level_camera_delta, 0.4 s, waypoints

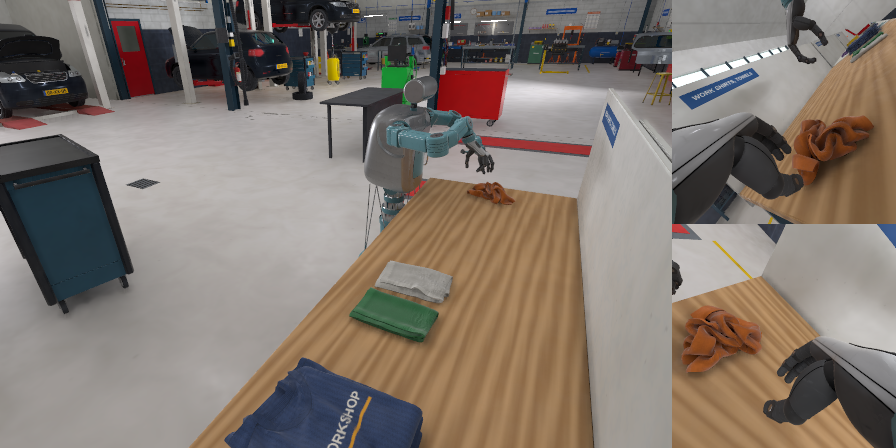R 674 620 1817, -15 98 8, 87 17 -46, 39, tips 15 20 124, 21 74 126, 4 74 125. L 844 726 2060, 9 87 -49, -19 50 84, 33, tips 15 -23 124, 21 -71 125, 4 -71 125. Base. Camera 1623, -1 45 89, 100 3 0

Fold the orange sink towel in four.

R500500500500499500501t500500500i500501500m500500500 L507515499491510496500t499501500i500500500m500500500 B500499500
